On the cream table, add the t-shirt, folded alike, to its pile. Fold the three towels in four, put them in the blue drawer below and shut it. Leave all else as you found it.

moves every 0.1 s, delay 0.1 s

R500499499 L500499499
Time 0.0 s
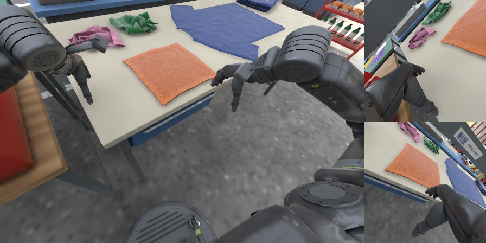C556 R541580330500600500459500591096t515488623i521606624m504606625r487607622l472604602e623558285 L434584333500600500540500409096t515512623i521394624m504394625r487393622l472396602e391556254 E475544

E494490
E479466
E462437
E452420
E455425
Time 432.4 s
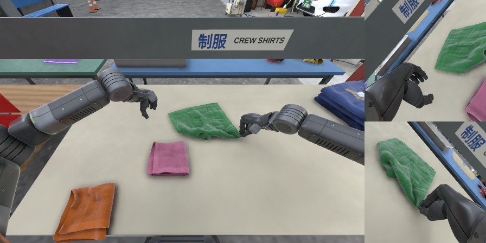C549 R568628344500600500466500594000t515539625i522551626m505549625r488547622l472549609e628568262 L465607358500600500465500406043t515482624i521424625m504424625r488424621l472422609e392573291 E500545

Rt506541476i497476487m500491494r499502500l499502500 L501500501500498500500t500496500i500504500m500504500r500504500l500504500
Rt502520490i499496497m499503498r499511501l498509501 L503501503500496500500t500490499i500505500m500503500
R500498499t500492499i500513500m500516500r499521500l499521501 L506503505500493500500t500499500i500501500m500502500r500501500l500502500
Rt500481500i500518500m500520501r499521500l501522500 L509505508500491500500t500494499i500504499m500502499r500501500l500501500
R501498498t500477501i499519499m501521501r501514499l502515499 L511507510500489500500t502481495i500511497m500507498
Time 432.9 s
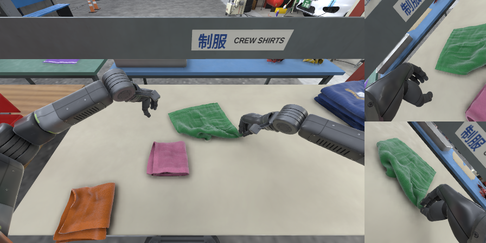C549 R569628344500600500466500594004t515539623i521558626m503558624r487562622l471563611e628568262 L467608360500600500472500404034t515477624i521428625m504427625r488427621l472425609e396574294 E500545

R501498498t500485501i499512499m501511500r501507500l501507499 L512508511500488500500t500497500i500502500m500501500
Rt500495500i500504499m501503500 L511506510500489500500t499507502i500497501
R500498499t500501500i500499500r500501500 L508504507500491500500
L504502504501495500500
L501501501501498500500t500502500
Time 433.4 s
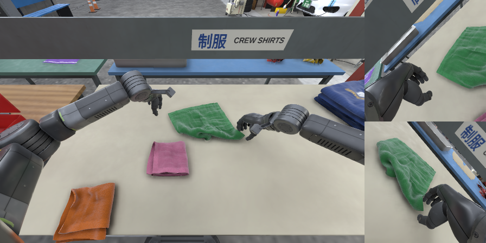C549 R569628343500600500466500594036t515521624i521572625m504572625r487572622l472574609e628567261 L472612365500600500490500401033t515477624i521429625m504429625r488428621l472425609e404576298 E500545

R499498498
hold
hold
R502489500 L502501503500497500500
R504478501 L505503508500493500500
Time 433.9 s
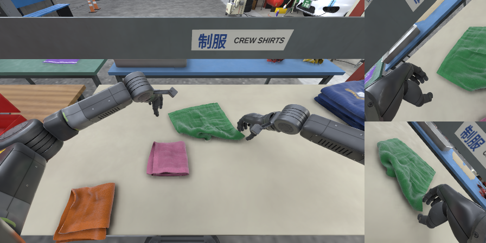C549 R569628343500600500466500594034t515522624i521571625m504572625r487572622l472574609e628567261 L473612366500600500491500400034t515478624i521429625m504428625r488428621l472425609e405576299 E500545

R503472504 L509505512500489500500
R501473509 L511506514500487500500
R496482518 L511506514500488500500e524499511
R490491527500501499500 L509506513500490500500
R483496537 L507505512500492500500
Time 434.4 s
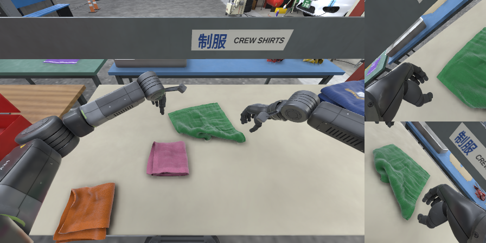C549 R570617349500600499466500594034t515522624i521571625m504572625r487572622l472574609e626565267 L478615373500600499510499401034t515478624i521429625m504428625r488428621l472425609e416577304 E500545

R479496545e473504542 L507505511500492500500
R477497549499501500500e468502544 L507504511500492500500
R476497550 L507505510499492500500
R477499547 L506506509499492500500
R479501544501501499500 L506507508500493500500
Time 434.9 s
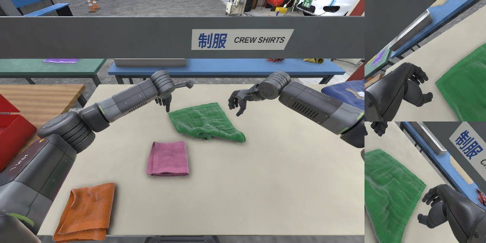C549 R559616373500600498468502595034t515522624i521571625m504572625r487572622l472574609e609567288 L482619378500600498525498403034t515478624i521429625m504428625r488428621l472425609e426577306 E500545

R481506540500501499500 L506508507500494499500
R482511539 L507509507500494499500
R482517539500501499500 L506511507500493500500
R482520537 L506511507500494500500
R485519530 L505509505500495500500
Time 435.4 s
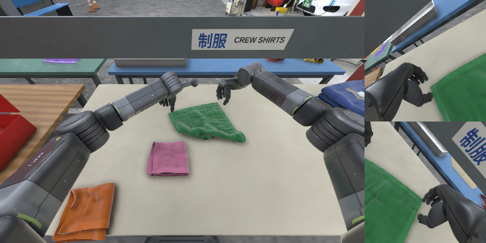C549 R551620392501600496469504595034t515522624i521571625m504572625r487572622l472574609e591569300 L485623382501600497535497406034t515478624i521429625m504428625r488428621l472425609e434578307 E500545

R489514521501501500500 L503506503500496500500
R495508510 L501503501500498500500
hold
hold
hold
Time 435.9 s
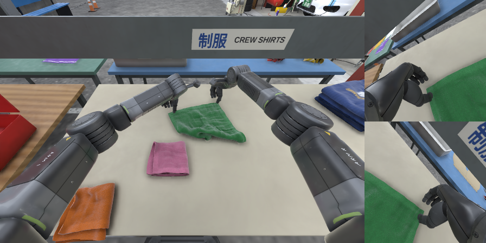C549 R546627402501600496470504595034t515522624i521571625m504572625r487572622l472574609e575570306 L487627384501600497540497408034t515478624i521429625m504428625r488428621l472425609e439578307 E500545

hold
R499501499 L499501499
R499504498 L500504498
R499508498 L500509497
R500511498 L500511497
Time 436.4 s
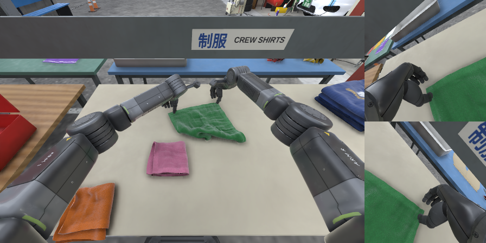C549 R546628402501600497470504595034t515522624i521571625m504572625r487572622l472574609e574571306 L487628384501600497540497408034t515478624i521429625m504428625r488428621l472425609e439579307 E500545

R500512498 L500512497
R500512497 L500512498
R500509497 L500510498
R500506498 L500506498
L500503498
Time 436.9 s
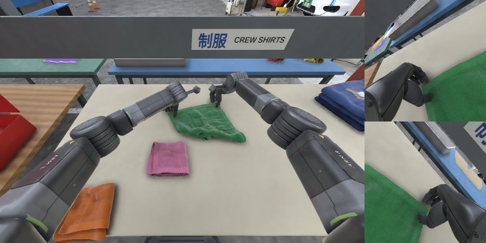C549 R547634402501600497470503595034t515522624i521571625m504572625r487572622l472574609e573574306 L488634383501600497540497408034t515478624i521429625m504428625r488428621l472425609e439582306 E500545

R499501498
hold
Lt501501500
Lt501502500
R500501498t500504500i500496500m500495500r500495500l500495500 Lt500496500i500504500m500504500r500504500l501506500
R501501497 L500500498t500497500
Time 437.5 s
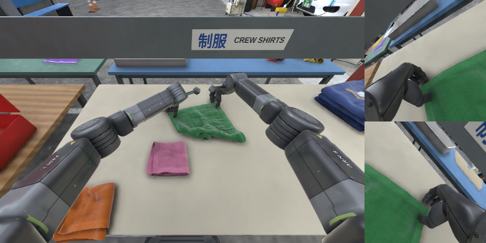C549 R546635402501600497470503595033t514522624i521571625m504571625r487571622l472573609e572574306 L488635383501600497540497408033t515477624i521429625m504429625r488429621l472427609e440582306 E500545

R501501496i500496500m500495500r500495500l500495500 L501500496m500504500r500504500l500505500
R501501495t501504500i500496500m500495500r500495500l500495500 L501501496t501496500i500504500m500504500r500504500l500505500
R501501495t500504500i500496500m500495500r500495500l500494500 L500501496i500504500m500504500r500504500l500505500
R501502496i500496500m500495500r500495500l500494500 L500500496t501497500i500504500m500505500r500504500l500505500
R501502496t500503500i500496500m500495500r500495500l500494500 L500500496t500497500i500504500m500505500r500504500l500505500
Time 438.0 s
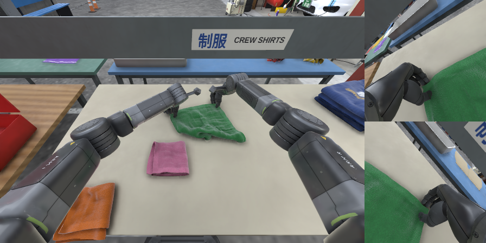C549 R547635401501600497470503595020t515528624i521564625m504562625r487563622l472564609e575574305 L488635382501600497540497408020t515471624i521436625m504436625r488435621l472436609e439583306 E500545

R501501495t500504500i500495500m500495500r500495500l500494500 L501501496i500504500m500505500r500504500l500505500
R501502495i500495500m500495500r500495500l500494500e505498499 L501501496t500498501i500504500m500505500r500504500l500505500e499498501
R501502495t500503500i500495500m500495500r500495500l500494500 L501500496t500498501i500505500m500505500r500504500l500505500
R501501495t501503501i500495500m500495500r500495500l500494500 L500500497t500497501i500505500m500505500r500504500l500505500
R501502496t501503501i500495500m500495500r500494500l500494500 L500501497t500496500i500505500m500505500r500504500l500505500
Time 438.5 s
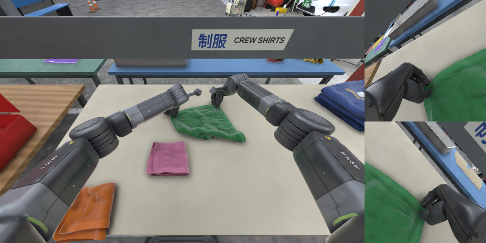C549 R547635399501600497470503595008t515534624i521558626m504555626r487555622l472555610e578574304 L489635381501600497540497408009t515467624i521442626m504443625r488441621l472443609e439582306 E500545

R501502496t500503501i500494500m500495500r500494500l500494500 L500501496t500495500i500506500m500505500r500504500l500505500
R501502495t500505500i500494500m500494500r500494500 L500501496t500495500i500506500m500505500r500504500l500505500
R501502495t500506500i500493499m500494499 L500501497t500495500i500507499m500506500r500504500l501505500
Rt500507500i500492498 Lt500494500i500508498m500506499r500504500
Rt501511497i499490497m500495497 Lt500496499i500505499m500503499r500506500
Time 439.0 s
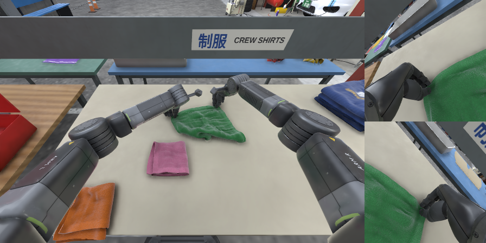C549 R548634398501600497470503595001t515537626i521554627m504551627r487548622l472549610e580574304 L489635380501600497540497408002t515464625i521446626m504448627r488448621l472451609e438582306 E500545

Rt503529487i498481492m501489494 Lt502479492i499514495m500508496r500506500
Rt506543475i497473487m501484491 L500502498t505462481i497523490m501513493r500504500
R501503498t507547471i497471485m501483491 Lt507452471i496529485m502516491
hold
hold
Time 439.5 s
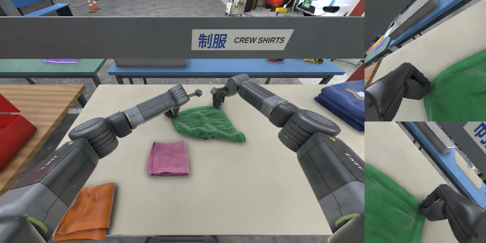C549 R548634398501600497470503595000t515538625i521551626m504551627r487547622l472549610e580574304 L489635380501600497540497408000t515462625i522447626m502450626r488453622l473451609e438582306 E500545

Lt507453471m503515492
R501502498 L499501499i496529485
R501498497 L499497498
R502492496 L500491498500501500500t507452471
R502484495t507542473 L501483497500502500500
R502477493 L502477495500503500500m502515491
R503475490500501500500 L502476493500503500500i496530484
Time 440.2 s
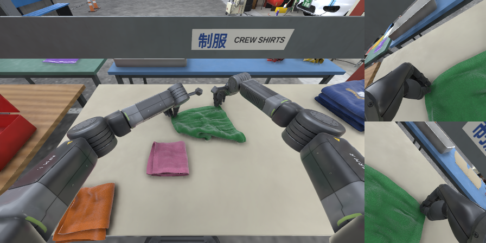C549 R548632397501600496470504595000t514542624i521547624m504551627r487547622l472549610e583573303 L490632379501600497539497408000t515462625i522447626m503450626r488453622l473451609e437581306 E500545

R504477488500502500500 L501478492500504500500
R505479486500503500500 L501479492500504500500
R505480485500503500500 L502480491500504500500
R504484486 L502484491500504500500
R503489489500501500500 L501489493
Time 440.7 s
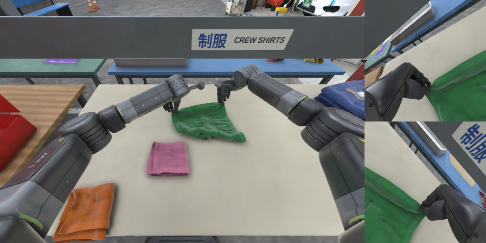C549 R551621391501600497473503596000t514542624i521547624m504551627r487547622l472549610e593569299 L491621375501600497533497406000t515462625i522447626m504450626r488453622l473451609e434578307 E500545

R502494493 L499494496
hold
hold
hold
hold
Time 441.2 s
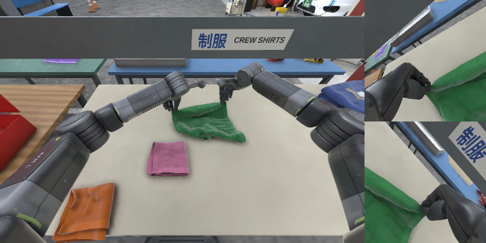C549 R552618389501600497474503597000t514542624i521547624m504551627r487547622l472549610e596568298 L491618374501600497531497405000t515462625i522447626m504450626r488453622l473451609e432577307 E500545

hold
R499492494500501500500 L499493497500502500500
R498485489500502500500 L498486494501503500500e493492501
R498476483501502500500 L496476492501505500500
R497470479501503500500 L495471490501506500500
R496468477501503500500 L494468489501506500500
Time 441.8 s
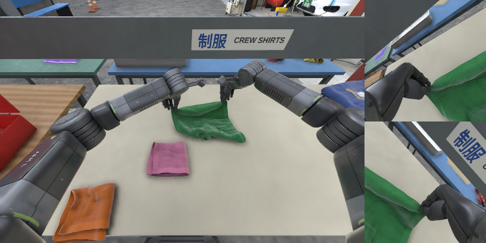C549 R551612384500600498477502597000t514542624i521547625m504551627r487547622l472549610e601565295 L490612372500600498526498403000t515462625i522447626m504450626r488453622l473451609e428574307 E500545

R494467478501503500500e513486493 L493467489501506500500
R494468480501503500500e510484495 L492468490501506500500
R493468480501503500500 L491468490501507500500
R493467481500503500500 L490467490501507500500
R492467482500503500500 L489468490500506500500
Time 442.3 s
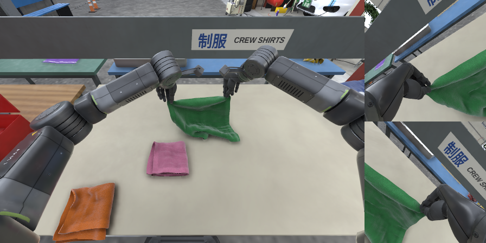C549 R549595373500600500482500598000t514542624i521547625m504551627r487547622l472549610e607558292 L487595367500600500514500401000t516462625i522447626m504450626r488453622l473451609e421568307 E500545

R490467483500503500500 L488467490500505500500
R488468483500502500500 L487468491500505500500e488483499
R486467484500502500500 L486467491500506500500e486482498
R485468484499503500500 L484468491500506500500
R483467485499503500500 L483468491500506500500
